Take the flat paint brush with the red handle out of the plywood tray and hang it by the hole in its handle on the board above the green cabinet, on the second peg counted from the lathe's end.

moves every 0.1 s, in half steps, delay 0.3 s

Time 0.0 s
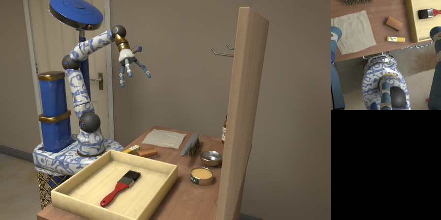C518 R463563564534585459414510451142t500418647i571541647m429541647e373553605

hold
R500504486501502501500t500506500i495497500m505497500
R498510465503506500500t500512500i490494500m510494500
R496518438506510500500t500511500i490494500m510494500
R495526414509512503500t500509499i491495499m509495499
R496532398509514503500t500506500i491495500m509495500
R494534394509514503500t500505500i490495500m510495500
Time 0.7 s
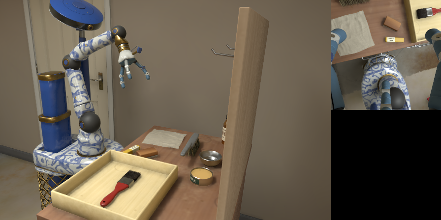C518 R462566555531586460411511455123t500430647i560535647m440535647e374552604

R491534397509516503500t500506500i490494500m510494500
R494534397510516501500t500507500i490494500m510494500
R494534397510516501500t500508500i490494500m510494500
R493534395509516503500t500508500i490494500m510494500
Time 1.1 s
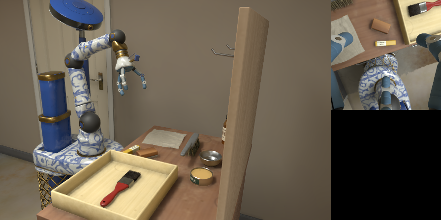C518 R461573535526589463407512465103t500437647i550529647m450529647e381548598

R494536397509516503500t500508500i490494500m510494500
R494538397509516503500t500508500i495497500m505497500
R494538397509518503500t500508500i495497500m505497500
R496540398509518503500t500511500i496498500m504498500
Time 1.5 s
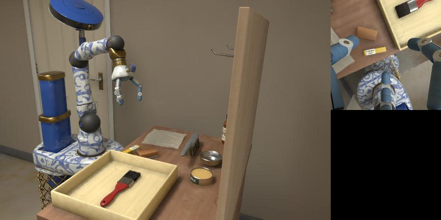C518 R459581514520593468404513477078t500447647i538522647m462522647e391545589

R496542398510518501500t500501500i497499500m503499500
R494544400510518501500t500510498i485491496m515491496
R494548400511518503500t500503500i499499500m501499500
R496550404511520503500t500505500
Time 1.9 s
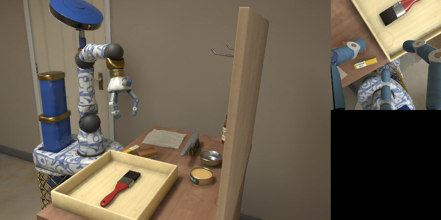C518 R458589492514595473401512490064t500457647i533519647m467519647e403544575

R496556404511522503500
R494560408511522503500i503502500m497502500
R496566412513522504500
R496572418514524503500
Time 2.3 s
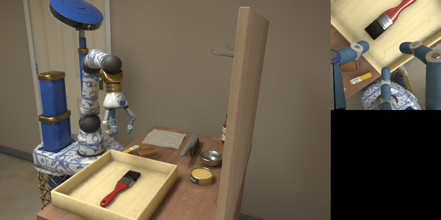C518 R456602469508598482401510508058t500462646i531518647m469518647e415548556

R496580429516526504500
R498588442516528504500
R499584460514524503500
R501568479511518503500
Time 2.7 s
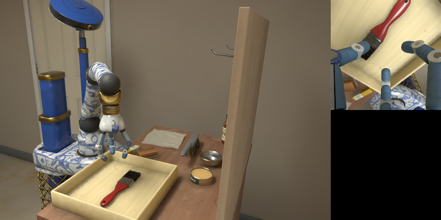C518 R455616454503600491403505525059t500462646i532519646m468519646e425560536

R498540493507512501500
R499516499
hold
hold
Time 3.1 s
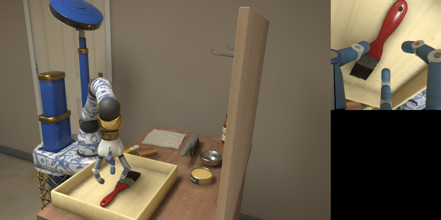C518 R455631449500600501408500539059t500462646i532519646m468519646e429569526

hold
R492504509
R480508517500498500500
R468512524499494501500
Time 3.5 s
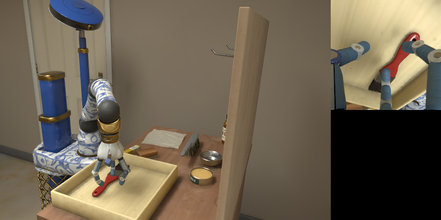C518 R455631449500600500408500539059t500462646i532519646m468519646e429568526

R461516532499494501500
R465514530500494500500
R473508522
R485504510
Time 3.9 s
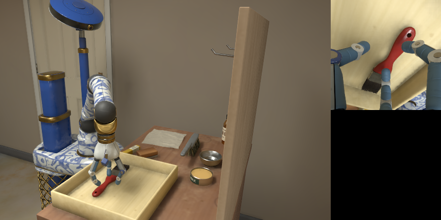C518 R448634455500600500407500536059t500462646i532519646m468519646e426563532

hold
R500500500
hold
hold
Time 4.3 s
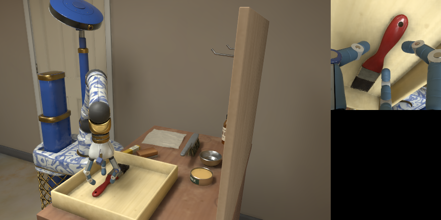C518 R445635457500600500406500535059t500462646i532519646m468519646e424560535

R499500501
R497500503
R494502506500498500500
R493504507
R493504507
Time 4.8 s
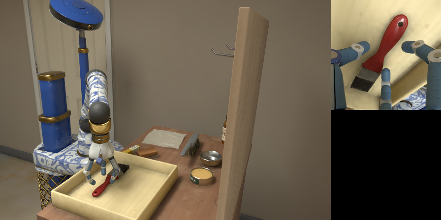C518 R445635457500600500406500535059t500462646i532519646m468519646e424560535

R494506506
R494508506
R496508504
R497510503
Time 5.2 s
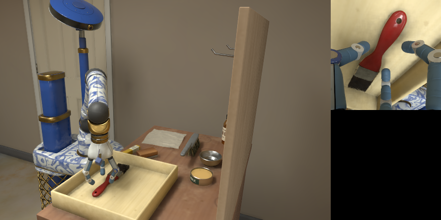C518 R444636458500600500406500534059t500462646i532519646m468519646e423559536

R499510501
R500508500
R500506500
R500508500
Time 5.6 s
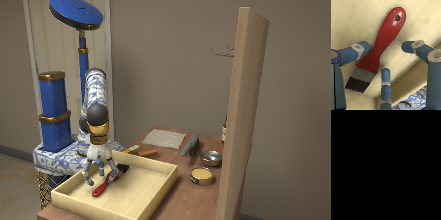C518 R443639459500600500406500534059t500462646i532519646m468519646e423559536

R500508500
R500508500
R500510500
R500510500
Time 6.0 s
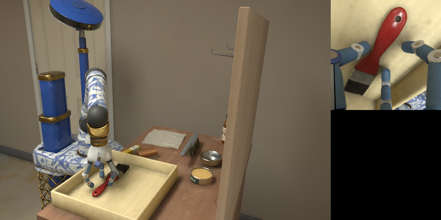C518 R443640459500600500406500534059t500462646i532519646m468519646e423559536

R501508501
R500500500
hold
hold
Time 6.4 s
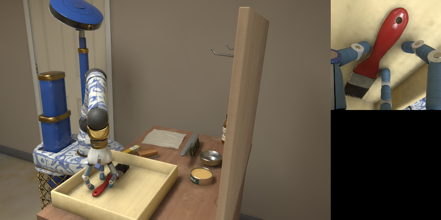C518 R443642459500600500406500534059t500462646i532519646m468519646e423559536

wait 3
Rm499500501
R501498501
Rt500502500i498499500m501499500
Rt500505500i496498500m505497500
hold
Rt500505500i496498500m505498500
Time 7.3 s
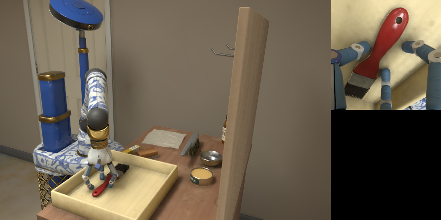C518 R443642459500600500406500534059t500462646i532519646m467519647e423559536

Rt500505500i496498500m505497500
Ri496498500m505497500
Rt500505500i496498500m504497500
Rt500504500i497498500m505497500
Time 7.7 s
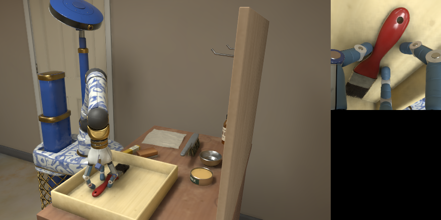C518 R443642459500600500406500534046t500469646i527516646m473516647e423559536

Rt500505500i497498500m505497500
Rt500499500i497497500m505497500
Rt500499500i496497500m505497500
Ri496497500m505497500
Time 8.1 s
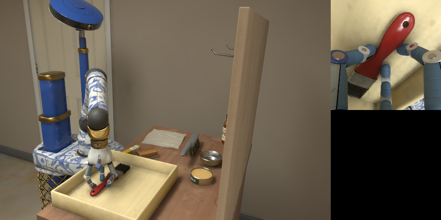C518 R443642459500600500406500534037t500473647i524515646m478512647e423559536

Ri496497500m505497500
Ri496497500m505497500
Ri496497500m505497500
Ri495497500m505496500
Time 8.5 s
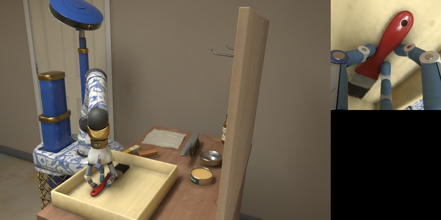C518 R443642459500600500406500534031t500472647i520512647m484510647e423559536

Ri495497499m506496499
Ri495497499m506496499
Ri495496500m502498499
hold
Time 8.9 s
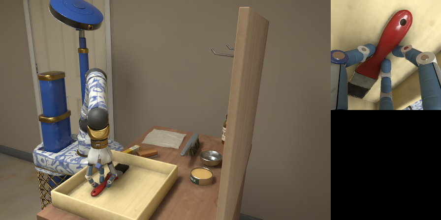C518 R443641459500600500406500534024t500471647i516510647m490507648e423559536

Ri495497499m500499499
Ri494496499
hold
Ri495496499
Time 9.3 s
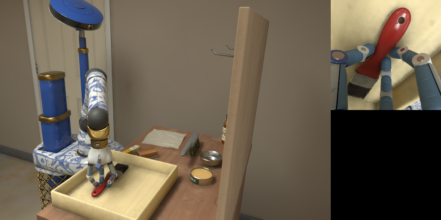C518 R443642459500600500406500534020t500471647i512508648m491506647e423559536

Ri494495499
R500500500t500515495i485490490m515491491
Rt500527488i472482475m528483477
Rt500536480i466477462m536479464
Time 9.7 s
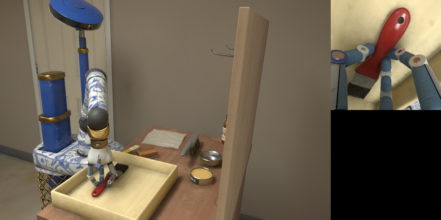C518 R443641459500600500406500534018t500470647i508506648m491506647e423559536

Ri467478463
Ri467478464
hold
hold
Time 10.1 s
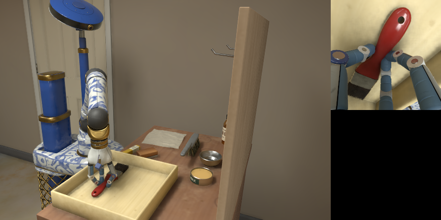C518 R443642459500600500406500534011t500472647i504505646m494504645e423559536

R500500503487500504500
R501500504476500507500
R502498507473500510500
R501500504472500512500
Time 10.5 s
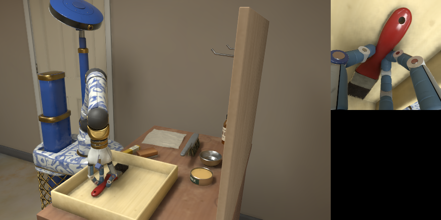C518 R443642459500600499406500534011t500473646i504505646m494504645e423558538

R501502504470500513500
R501502504469500512500
R501502504470500510500
R501498504473500510500
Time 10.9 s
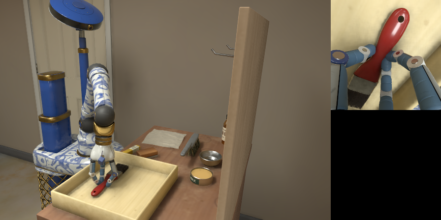C518 R443642460492597479406500534011t500473646i504505646m495504645e424553547

R501482504485500507500
R501462501
R501436499497498500500
R503418500496494499500
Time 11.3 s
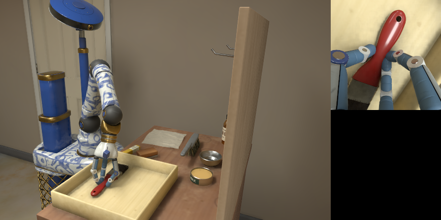C518 R443641460486591460406500534011t500473646i504505646m495504645e424551555

R507410504494484497500
R514412505491476497500
R524414504490470496500
R535418507489468495500
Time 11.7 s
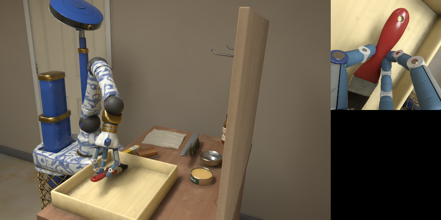C518 R444627460488589457405501530011t500473646i504505646m495504645e418548560

R544428509487466493500
R554434511487466493500
R562440510487466493500
R567446512487466493500
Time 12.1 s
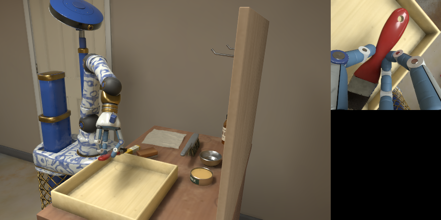C518 R450609461501586449401506508011t500473646i504505646m495504645e411545566

R569452512487466493500
R572454512487466493500
R574458510487466493500
R571462513489468495500
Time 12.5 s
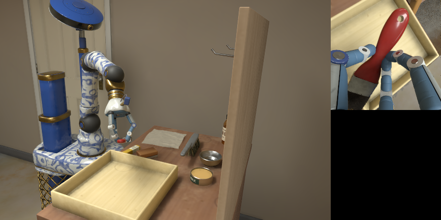C518 R466595464521580443403511479011t500473646i504505646m495504645e409545568

R560468510491472494500
R544478506493480496500
R523488503496490496500
R507496501499496499500
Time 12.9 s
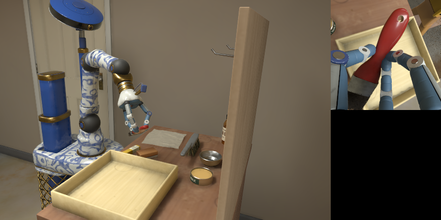C518 R480587466535575443410512459011t500473646i504505646m495504645e411545568

hold
hold
hold
R500494500e497494500
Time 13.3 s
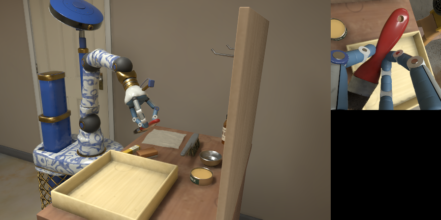C518 R485585467541573444413512452011t500473646i504505646m495504645e411545568

R500484500e497482500
R500470500e499470501
R500460500e500462500
R500452500e500458500
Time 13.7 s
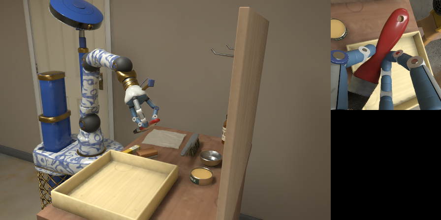C518 R485584466541572444413512452011t500473646i504505646m495504645e411543567

R499446501e500458500
R500450503e500458500
R500456500e500458500
R499460499e500458500
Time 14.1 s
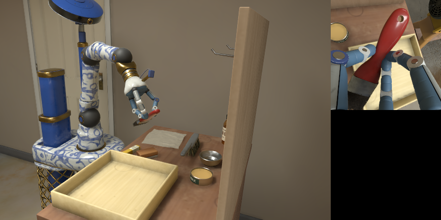C518 R485574467541572444413512452011t500473646i504505646m495504645e411535567

R500458500e500458500
R500456500e500458500
R500460500e500458500
R500460500e500458500
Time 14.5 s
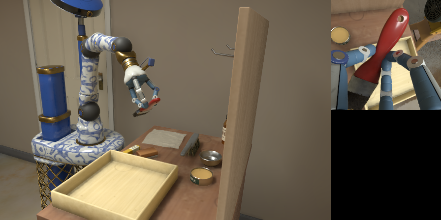C518 R485563467541572444413512452011t500473646i504505646m495504645e411526567

R500458500e500458500
R500458500e500458500
R500458500e500458500
R500458500e500458500
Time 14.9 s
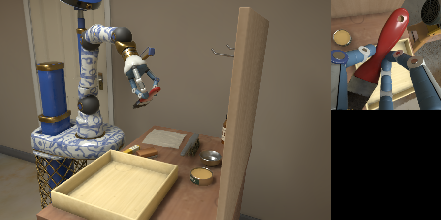C518 R485556467541572444413512452011t500473646i504505646m495504645e411517567

R500458500e500458500
R500460500e499458501
R500462500e499458501
R500470500e499458501
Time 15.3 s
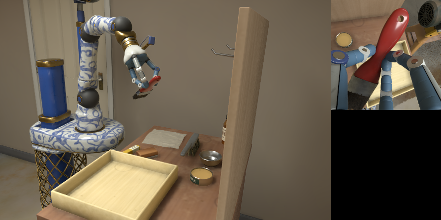C518 R485547466541572444413512452011t500473646i504505646m495504645e411508567

R500480500e500470503
hold
hold
hold
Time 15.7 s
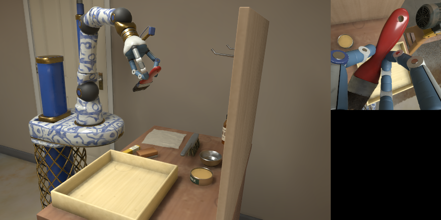C518 R485540466541572444413512452011t500473646i504505646m495504645e411500568

hold
R517488508499494499500
R537476514497488497500
R561462520493482496500
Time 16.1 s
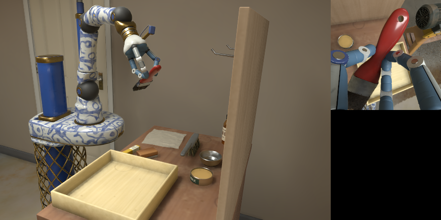C518 R485540466541572444413512452011t500473646i504505646m495504645e411500568

R577454524491478494500
R584450526490472493500
R587454523489470492500
R585456519487468490500
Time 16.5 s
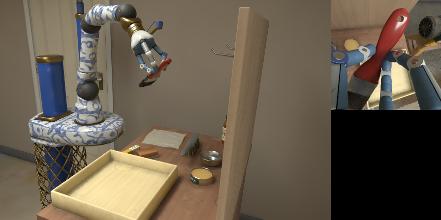C518 R497533471549569447420512442011t500473646i504505646m495504645e414500566

R584460514487466490500
R576466507487466490500
R571472502487466490500
R565478496487466490500
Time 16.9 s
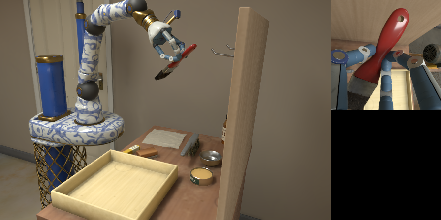C518 R515524475564562455436510424011t500473646i504505646m495504645e420502562

R556484491489468492500
R544490489490472493500
R530496490493480493500
R514498494496490496500
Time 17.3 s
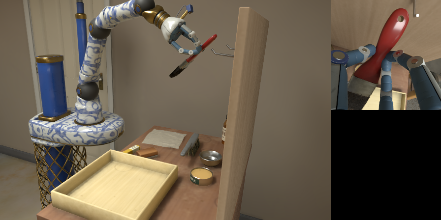C518 R530519475577554467457506410011t500473646i504505646m495504645e427507553

hold
hold
hold
hold
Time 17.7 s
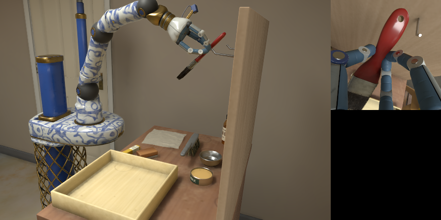C518 R534519474581551472466504406011t500473646i504505646m495504645e430509549

hold
R496500490
R491500477
R488504463
R488506455499500501500
R489510451497502500500
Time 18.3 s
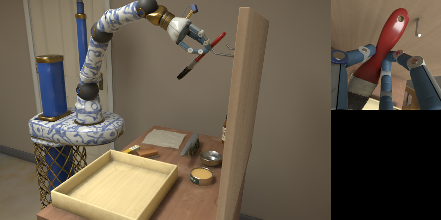C518 R534519473582551472466504406011t500473646i504505646m495504645e430510547

R494514452497502500500
R501514465499502501500
R508514477499502501500
R508508491
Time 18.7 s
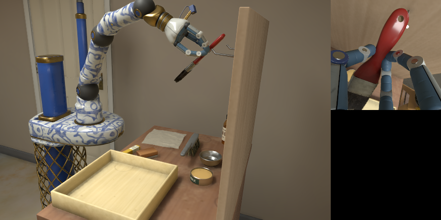C518 R531520463581551471465503406011t500473646i504505646m495504645e432514541

hold
hold
hold
hold
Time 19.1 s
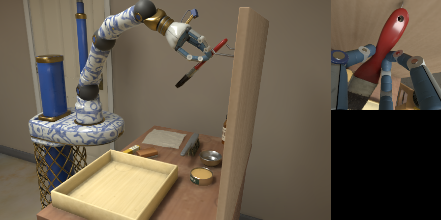C518 R533523459581551470464502407011t500473646i504505646m495504645e434517538

R501500499
R504502496
R506504497
R506504497
R507506498
